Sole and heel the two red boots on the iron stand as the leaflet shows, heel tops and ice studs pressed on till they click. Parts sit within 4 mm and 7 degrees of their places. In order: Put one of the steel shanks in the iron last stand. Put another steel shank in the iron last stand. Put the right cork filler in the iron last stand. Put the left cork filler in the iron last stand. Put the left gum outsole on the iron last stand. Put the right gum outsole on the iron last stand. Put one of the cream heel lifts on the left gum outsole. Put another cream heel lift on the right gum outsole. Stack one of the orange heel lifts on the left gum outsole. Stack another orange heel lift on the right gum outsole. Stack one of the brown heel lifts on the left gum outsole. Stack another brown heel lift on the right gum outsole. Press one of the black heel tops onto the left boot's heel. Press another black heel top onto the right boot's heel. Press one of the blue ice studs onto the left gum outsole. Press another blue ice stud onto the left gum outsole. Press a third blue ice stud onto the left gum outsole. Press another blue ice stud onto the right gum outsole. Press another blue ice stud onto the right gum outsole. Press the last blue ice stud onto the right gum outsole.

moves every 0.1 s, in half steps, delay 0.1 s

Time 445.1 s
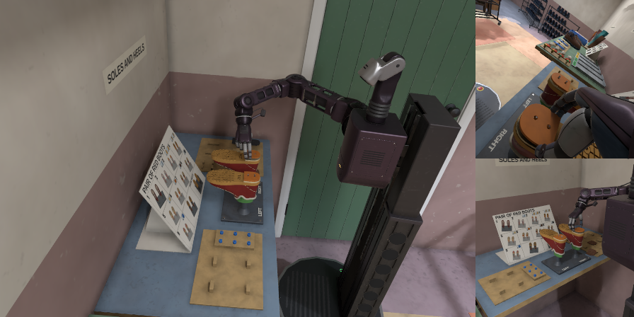C534 R524681530514599499492500400049t513508604i520569605m506569605r492534548l482534544e573631586

R503508497
R501510499
R501510499t500511500i499494500m500494500r500501500l500501499
Rt500504500i500498500m500498500l500501500
Rt500499500i500501500m500501500r500499500l500500501
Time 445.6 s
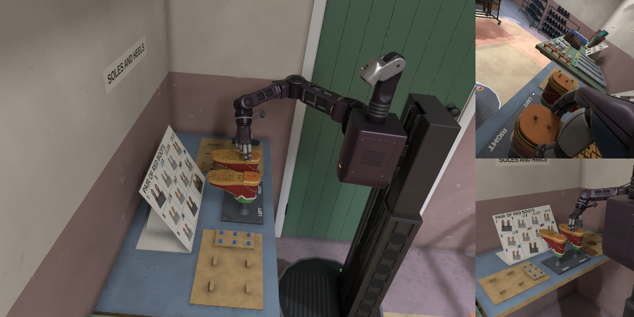C534 R524682529514599499492500400050t513507604i520570605m506569605r492535547l482535543e573631586

Rt500497500i500503500m500503500r500499500l500499501
R503506497t500495500i500505500m500505500l500499500
Rt500494500i500507500m500507500r500500503l500500501
Rt500497500i500504500m499507500r500499503l500500501
Rm499503500r500500506l501499505
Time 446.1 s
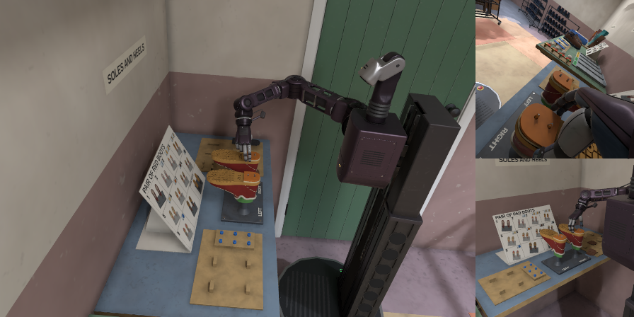C534 R524683530514599499492500400060t513502604i520575605m506574605r492534548l481534544e573632586

R502498496t500501500
R503482497m500499500r500500503l500500503
R503464500r500500502l500500501
R507456507501506501500l500500501
R511458517501514504500t500498500i500502500m500502500
